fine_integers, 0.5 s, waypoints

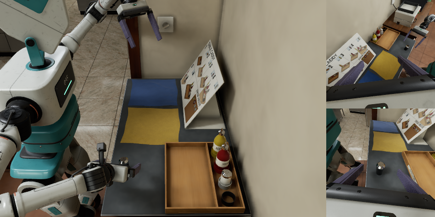R 362 -212 81, 13 75 -64, 99 -17 0, 128. L 448 204 388, 39 -52 -76, -77 -64 5, 128. Base. Camera 534 -893 885, -1 79 -62, 100 1 -1
36205,-21239,8094,-18660,-15731,-8669,12799,44841,20352,38786,24343,-11113,8570,12800,0,0,0

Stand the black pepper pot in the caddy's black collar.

36793,-17959,5363,-18666,-15728,-8675,12799,44861,20359,38775,24340,-11111,8567,12800,-17,1,0
